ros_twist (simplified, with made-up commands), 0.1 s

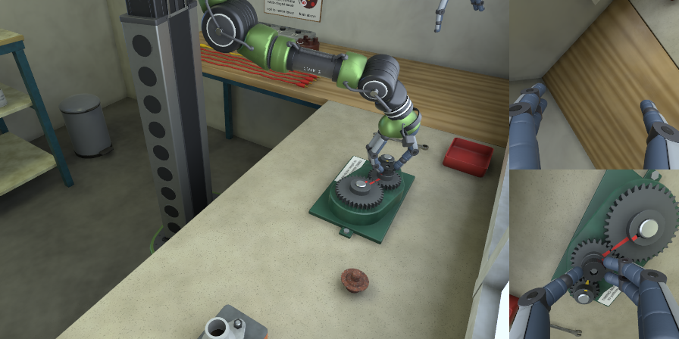R 603 -211 102, 0 0 -100, -93 -36 1, 28, tips 0 -24 145, 12 21 146, -12 21 145. L 746 412 313, 39 12 -91, -76 -52 -39, 126, tips 0 75 145, 12 -74 147, -12 -74 147. Base. Camera 534 -1003 629, -26 76 -60, 94 33 0

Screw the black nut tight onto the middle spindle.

right_twist: {linear: {x: 0.000, y: 0.000, z: 0.000}, angular: {x: 0.00, y: -0.03, z: 2.11}}
right_gripper: {position: 0.030}
right_thumb: {thumb_x: 0.000, thumb_y: 0.000, thumb_z: 0.000}
right_index: {index_x: 0.000, index_y: 0.000, index_z: 0.000}
right_middle: {middle_x: 0.000, middle_y: 0.000, middle_z: 0.000}
left_twist: {linear: {x: 0.000, y: 0.000, z: 0.000}, angular: {x: 0.00, y: 0.00, z: 0.00}}
left_gripper: {position: 0.126}
left_thumb: {thumb_x: 0.000, thumb_y: 0.000, thumb_z: 0.000}
left_index: {index_x: 0.000, index_y: 0.000, index_z: 0.000}
left_middle: {middle_x: 0.000, middle_y: 0.000, middle_z: 0.000}
cmd_vel: {linear: {x: 0.000, y: 0.000}, angular: {z: 0.00}}
